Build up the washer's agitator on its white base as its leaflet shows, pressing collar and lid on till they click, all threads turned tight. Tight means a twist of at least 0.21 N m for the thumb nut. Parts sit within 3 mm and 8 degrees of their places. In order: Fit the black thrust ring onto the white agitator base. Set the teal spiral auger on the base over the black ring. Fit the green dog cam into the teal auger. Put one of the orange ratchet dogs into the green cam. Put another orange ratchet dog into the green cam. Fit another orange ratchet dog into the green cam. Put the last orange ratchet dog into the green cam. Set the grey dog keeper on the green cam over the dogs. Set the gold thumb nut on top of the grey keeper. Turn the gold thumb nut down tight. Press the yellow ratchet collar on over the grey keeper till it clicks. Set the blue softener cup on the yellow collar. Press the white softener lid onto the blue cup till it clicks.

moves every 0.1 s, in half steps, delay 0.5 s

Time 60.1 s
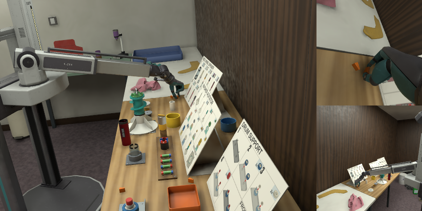C522 R517694773510599493559500581006t515530622i515566623m506536587r491531578l481532570e476637744

Rm500498496r500499496l502500496
Rm500498496r500499496l502500496
Rm500499496r500499496
R500486498m500499496r500499496l501500497
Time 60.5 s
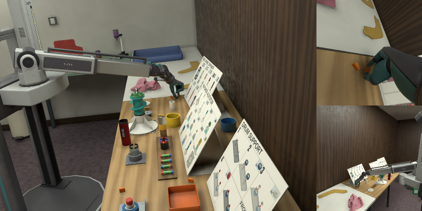C522 R517694773510599493559500581003t515533622i516566623m506536586r491531577l482532569e476637744

R500464498m500499496r500499496l500500498
R494444486500510500500
R486436464500524500500m500500497r500500497l500500499
R471438438500540500500
R461446416500556500500
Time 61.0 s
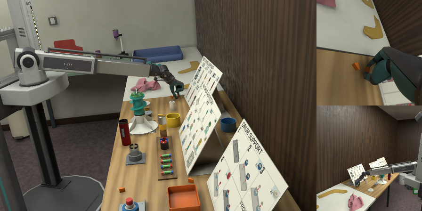C522 R517694773510599493559500581001t515533622i516565623m506533580r491530572l483531563e476637744

R453450403500566500500t501507498r500500497
R451452397500570500500
R453450397500572500500
R453450395498572502500
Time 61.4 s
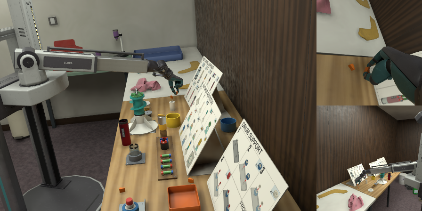C522 R515684770509599492565500576001t515533622i516565623m506532576r492529569l483531561e473628742

R451452395498572502500
R451452395498572502500
R453452395498572500500
R453452393496572502500
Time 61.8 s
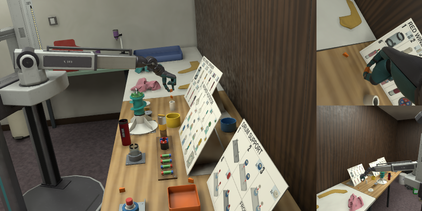C522 R506673751505599490592500540001t515533622i516565623m506533575r492529568l483531560e457618734

R453450393496572502500
R453452393498572502500
R453452393498572502500
R451452393498572502500
